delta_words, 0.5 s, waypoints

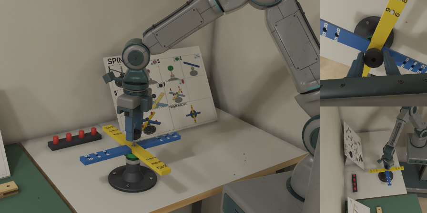R -47 495 1040, 0 100 0, 43 0 90, 37. Camera 641, 2 37 93, 100 -5 0

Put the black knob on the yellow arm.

R down 10 away 1 close 10
